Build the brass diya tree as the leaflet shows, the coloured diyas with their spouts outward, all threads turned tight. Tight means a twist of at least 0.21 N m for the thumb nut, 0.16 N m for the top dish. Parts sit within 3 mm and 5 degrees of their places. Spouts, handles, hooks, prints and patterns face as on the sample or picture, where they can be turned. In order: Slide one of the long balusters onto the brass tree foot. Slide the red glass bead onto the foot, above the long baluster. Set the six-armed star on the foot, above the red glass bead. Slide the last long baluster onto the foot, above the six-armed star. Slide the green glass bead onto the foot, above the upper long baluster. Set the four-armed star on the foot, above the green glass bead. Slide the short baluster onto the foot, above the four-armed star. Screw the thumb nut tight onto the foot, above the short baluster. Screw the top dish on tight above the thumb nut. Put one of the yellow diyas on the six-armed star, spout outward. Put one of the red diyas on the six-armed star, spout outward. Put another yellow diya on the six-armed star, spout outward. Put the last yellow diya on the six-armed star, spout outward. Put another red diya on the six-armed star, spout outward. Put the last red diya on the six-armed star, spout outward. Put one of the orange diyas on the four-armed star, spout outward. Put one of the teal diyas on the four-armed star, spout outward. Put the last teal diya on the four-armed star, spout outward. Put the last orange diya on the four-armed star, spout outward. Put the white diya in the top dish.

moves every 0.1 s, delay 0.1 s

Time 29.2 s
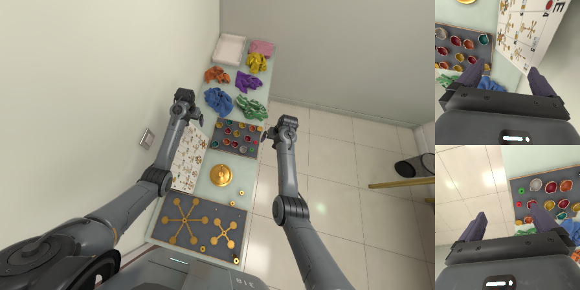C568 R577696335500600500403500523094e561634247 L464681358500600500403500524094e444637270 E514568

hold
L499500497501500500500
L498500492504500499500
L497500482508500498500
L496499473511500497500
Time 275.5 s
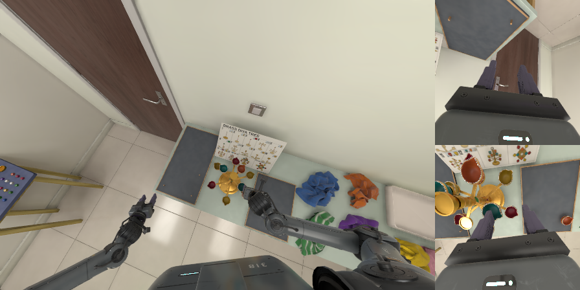C569 R544696265509595530596500471062e618626217 L406707257493574567400500490047e366599185 E494569

R516502492499519500500
R516502493500519500500e502496513
R516503491500519500500
R516502492500519500500
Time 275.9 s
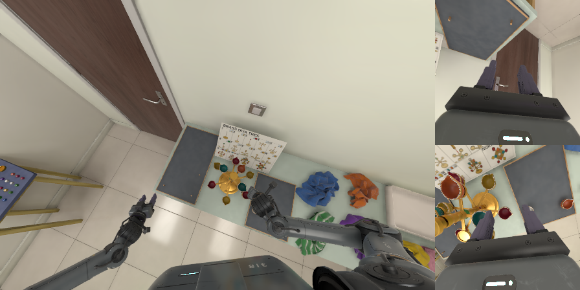C569 R552697261518595525581500441062e620623223 L406707257493574567400500490047e366599185 E494569

R516502491500519500500
R516502492500519500500
R516503492499519499500
R516503491499519499500
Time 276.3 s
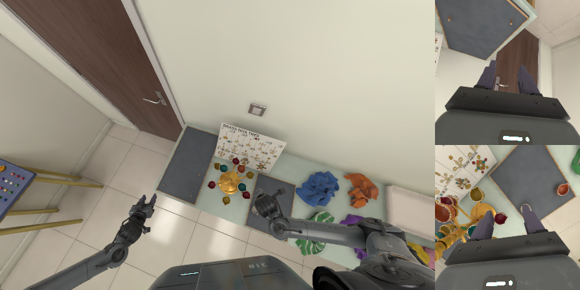C569 R560699257525595518560500420062e622622223 L406707257493574567400500490047e366600185 E494569

R515502492500518500500
R516502491500518500500
R516503491500519500500
R515503492500519500500
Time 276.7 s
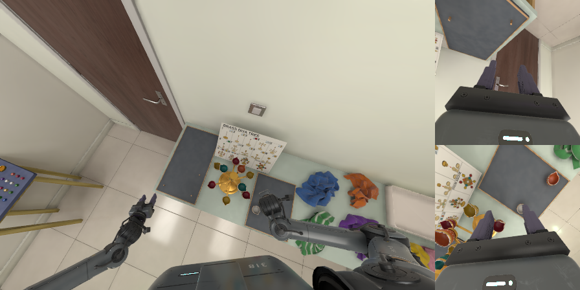C569 R567700253529595510534500406062e622623218 L406707257493574567400500490047e366600185 E494569

R515503491500519500500e501500483
R515502491500519499500e501500479
R515502491500519499500e499500478
R515502492500519500500e496501475
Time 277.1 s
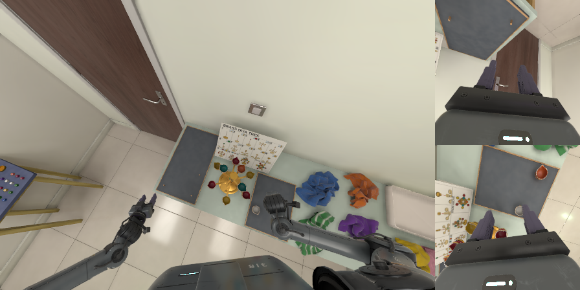C569 R572700249531595502509500400062e622623212 L406707257493574567400500490047e366599185 E494569

R515503491500518500500e494502471
R515504490500518500500e492502469
R515504491500519500500e489503469
R515504491500519500500e487503470
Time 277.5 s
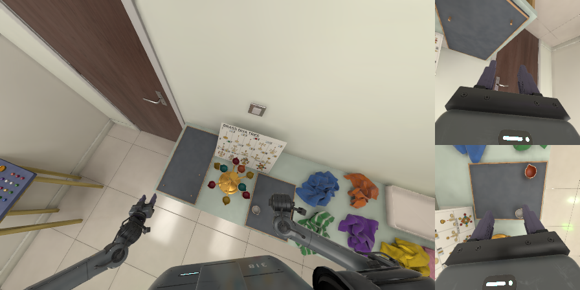C569 R580702245530595492476500403062e618624195 L406707257493574567400500490047e366600185 E494569

R515504492500519499500e484504472
R514505492501519499500e482504474
R514506491501518500500e478506474
R514507491500519500500e475507475
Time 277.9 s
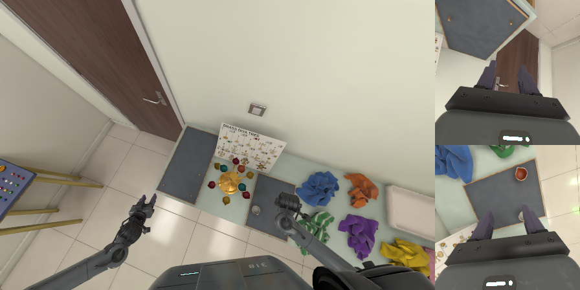C569 R586704241526595484449500414062e609627182 L406707257493574567400500490047e366600185 E494569

R514507491500519500500
R514507492500518500500
R514507492500518499500e473507487
R514507492500519499500
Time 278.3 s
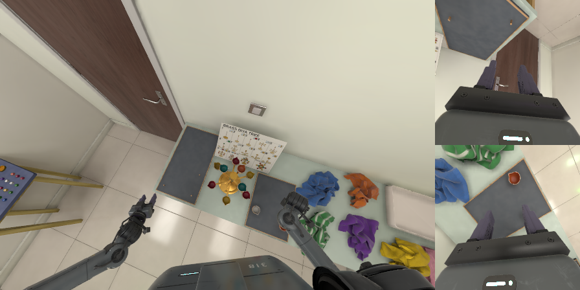C569 R592707238521595478429500430062e600629176 L406707257493574567400500490047e366599185 E494569

R514508491500519500500
R513508493500519500500
R513507493500519499500e474508498
R514507492500519499500e474508500
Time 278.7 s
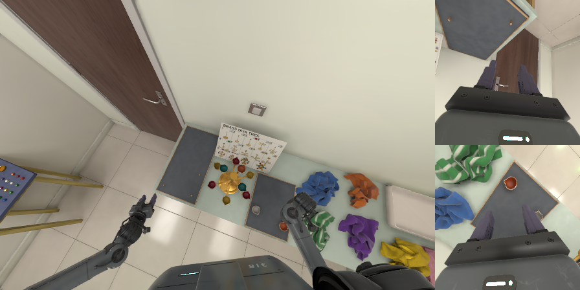C569 R598710234514595473411500454062e587633173 L406707257493574567400500490047e366600185 E494569

R514508491500518500500
R513508493500518500500
R513508493500519500500
R514508493500519499500
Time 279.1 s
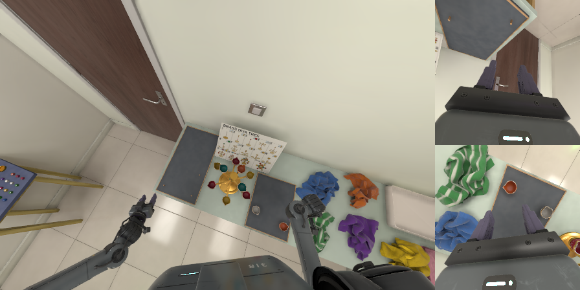C569 R604714230505595470402500482062e576637174 L406707257493574567400500490047e366600185 E494569

R514507493500519499500e483507511
R513507493500519500500
R513508492500519500500
R514508493500518500500
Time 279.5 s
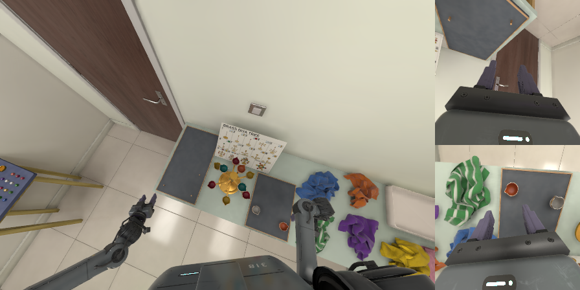C569 R611718226495595470401500515062e566641182 L406707257493574567400500490047e366599185 E494569

R514507493500518500500
R514507494500519499500
R513508494500519499500
R513508493500519500500
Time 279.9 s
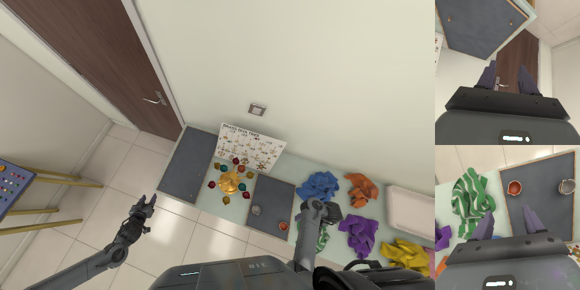C569 R617721224487595473410500543062e564644191 L406707257493574567400500490047e366600185 E494569

R514507493500519500500
R515507494500518500500
R514507494499518500500
R513507494499518499500
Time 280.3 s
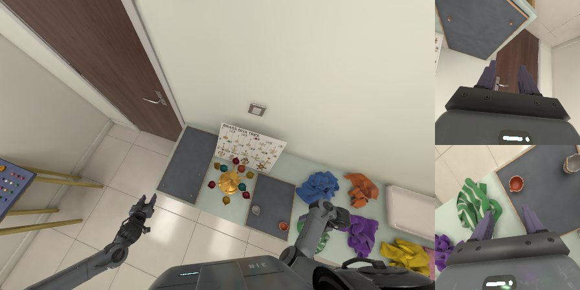C569 R623725221479595477426500567062e566646201 L406707257493574567400500490047e366599185 E494569

R513506494500516499500
R509505497500512500500
R506503498500507500500
R502501498500503500500
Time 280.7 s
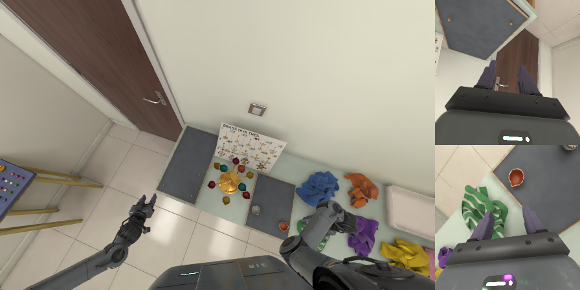C569 R627727219475595482440500580062e569646208 L406707257493574567400500490047e366599185 E494569

hold
R500500500
hold
B499501500
B497509501
B495524502
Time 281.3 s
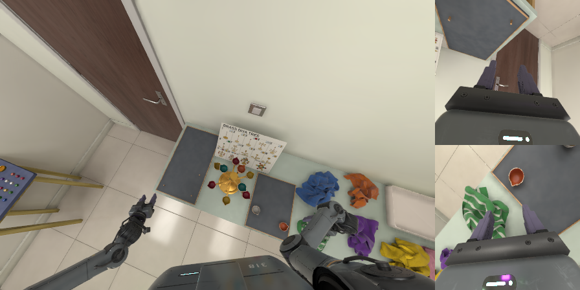C569 R627727218475595482441500581062e567646207 L406707257494574567400500490047e365600184 E494569

B492538503
B490546503
B489544503
B491535503
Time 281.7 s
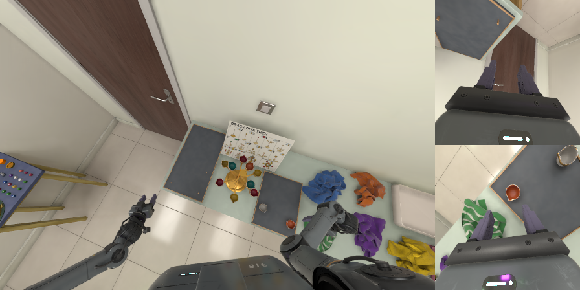C569 R628731218475595481440500580062e570651206 L406711254493574567401500489047e367604181 E494569

B495520502
hold
hold
hold
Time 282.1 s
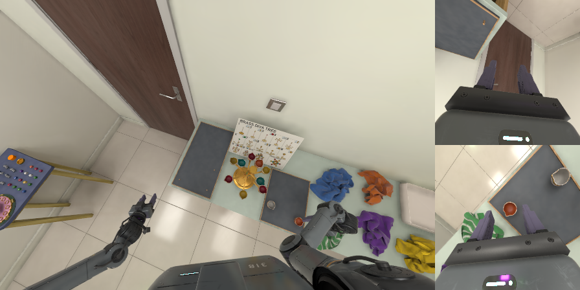C569 R630733218475595482441500581062e571652208 L408713257494574567400500491047e369605185 E494569

hold
hold
hold
L500501500
